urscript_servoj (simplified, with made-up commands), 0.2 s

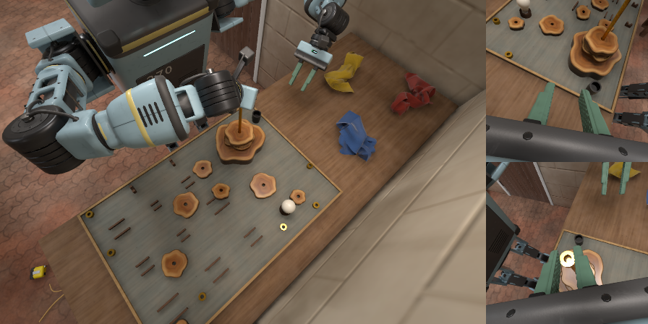R joints 127 22 -92 92 -36 67 -56, 391 56 310, -36 60 -71, 86 51 1, 20. L joints 135 83 -114 117 -53 59 -49, 416 291 203, 19 -68 -71, -96 -27 0, 36. Torso joints 475. Base. Camera 706 -228 794, -29 29 -91, 64 76 4
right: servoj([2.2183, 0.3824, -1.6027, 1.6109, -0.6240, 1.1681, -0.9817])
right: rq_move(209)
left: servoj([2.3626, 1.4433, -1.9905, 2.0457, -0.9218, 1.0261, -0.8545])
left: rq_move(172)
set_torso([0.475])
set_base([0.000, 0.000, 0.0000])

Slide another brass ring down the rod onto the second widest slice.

right: servoj([2.2089, 0.3848, -1.6071, 1.6188, -0.6318, 1.1590, -0.9841])
right: rq_move(255)
